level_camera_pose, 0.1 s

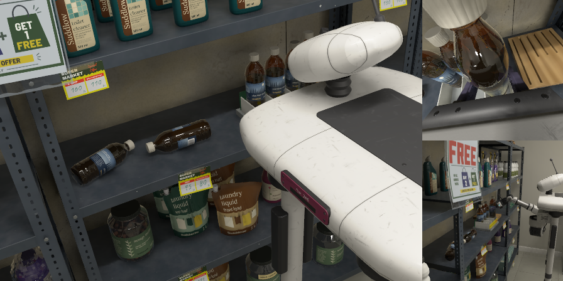R 264 721 1531, -35 58 74, 90 0 43, 60. Base. Camera 1881, -5 54 84, 100 10 0
R566680633465558574590500543060 B500500500

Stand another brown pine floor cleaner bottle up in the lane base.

R566690633465557574590500543050
